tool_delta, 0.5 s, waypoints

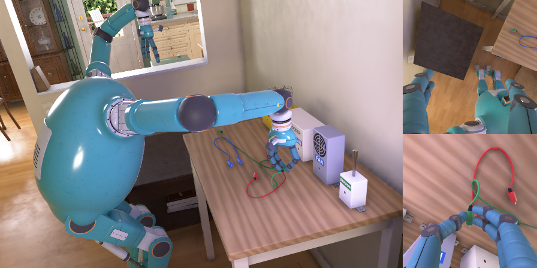R 192 598 951, 4 100 4, -76 0 65, 7, tips 0 -12 145, 12 12 146, -12 11 146. L -273 309 1558, 0 100 0, 49 0 -87, 126, tips 0 75 145, 12 -74 147, -12 -74 147. Base. Camera 665, -6 42 90, 99 13 0

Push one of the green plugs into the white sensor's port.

R569361504504500546493t500517492i500487495m500485494 L500500500 B500500500
